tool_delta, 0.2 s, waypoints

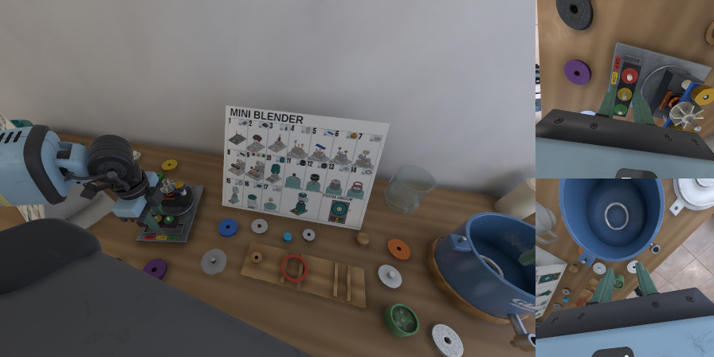R 440 338 113, 0 100 1, 61 1 -79, 38. L -291 476 287, 1 100 -1, 5 1 100, 27. Base. Head 22 48. Camera 553, 0 74 67, 100 0 0

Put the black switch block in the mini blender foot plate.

R500500500500500500500 L500503526500500500496 B500500500
